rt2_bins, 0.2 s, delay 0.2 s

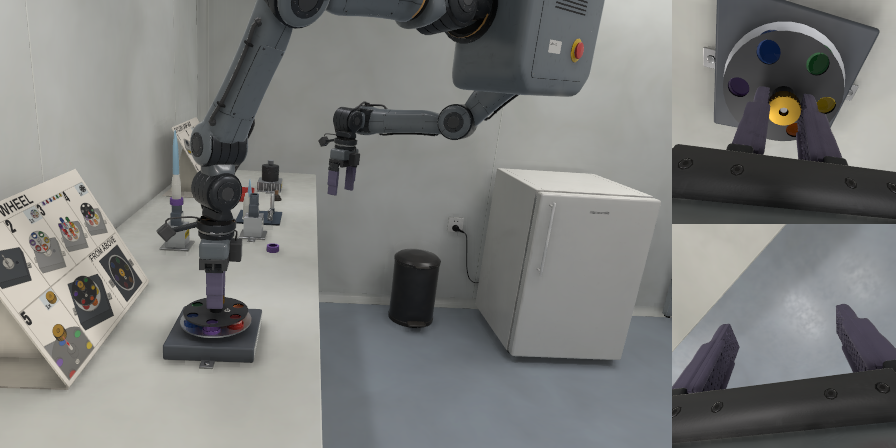R 516 25 164, 1 2 -100, 32 -95 -2, 94. L 181 639 88, 0 1 -100, 81 -58 0, 29. Base. Camera -610 1079 513, 70 -65 -29, -66 -75 7

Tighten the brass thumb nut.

0 128 128 128 128 128 128 0 128 128 128 128 128 45 255 128 128 128
